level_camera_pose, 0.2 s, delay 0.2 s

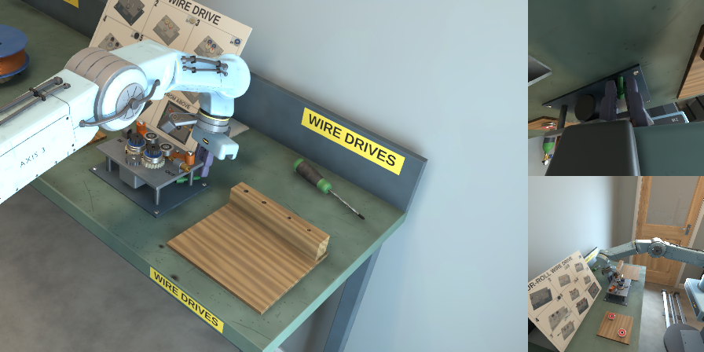R -37 684 951, -16 96 -22, 62 -7 -78, 14. Base. Camera 707, 8 59 81, 99 -14 0
R491671488484596478562493422014 B500500500

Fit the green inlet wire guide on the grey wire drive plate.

R490673487
